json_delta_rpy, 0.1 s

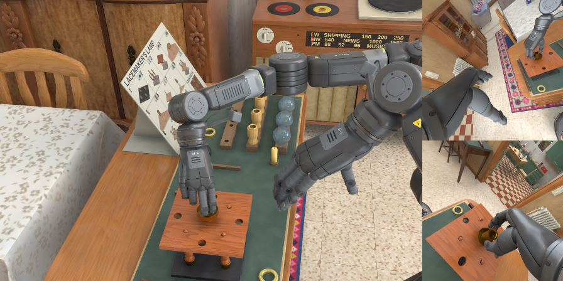R 567 16 195, 0 -1 -100, -8 100 -1, 32, tips 15 23 124, 24 70 126, 6 71 125, -10 40 66, -21 39 60. L 380 247 432, 0 0 -100, -100 0 0, 96, tips 15 12 123, 21 -106 124, 4 -106 125, -13 -107 122, -28 -104 102. Base. Camera 545 818 994, 0 -79 -61, -100 4 -6

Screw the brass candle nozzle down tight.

{"right": {"position": {"x": -0.5, "y": 0.0, "z": -0.1}, "rotation": {"roll": 0.0, "pitch": 0.2, "yaw": 0.8}}}
